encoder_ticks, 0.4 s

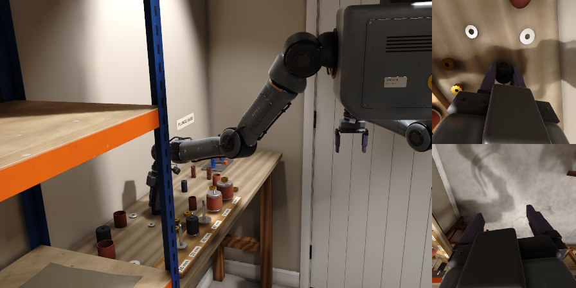R joints 30 -12 -31 74 21 -106 12, 535 8 180, 0 0 -100, 0 -100 0, 94. L joints 13 30 46 49 19 -78 66, 268 766 35, -17 16 -97, 68 73 0, 35. Torso joints 614. Base. Camera -1079 329 668, 95 14 -27, 13 -99 -4
2385,1914,1697,2889,2292,840,2181,94,2196,2384,2572,2609,2270,1160,2799,35,614,0,0,2048

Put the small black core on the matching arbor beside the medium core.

2385,1914,1697,2889,2292,840,2182,94,2186,2383,2570,2642,2277,1133,2794,22,614,0,0,2048
